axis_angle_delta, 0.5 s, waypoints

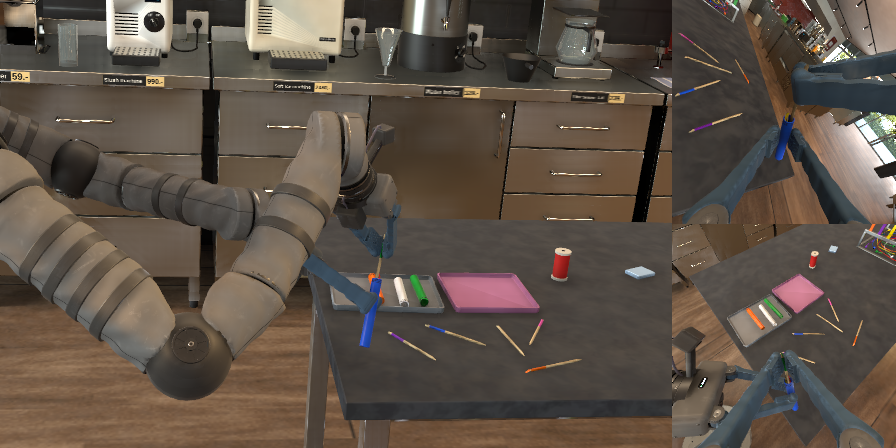R 615 -362 178, 60 25 -76, 47 -88 9, 2. L 580 -381 99, 32 -89 -32, -71 -45 53, 14. Camera -271 -1370 699, 58 74 -35, 80 -60 7

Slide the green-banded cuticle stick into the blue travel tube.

right position: -0.9 -0.7 -1.9; rotation: -0.27 0.95 -0.12 0.1; gripper: 1.7
left position: 0.0 0.0 0.0; gripper: 0.0
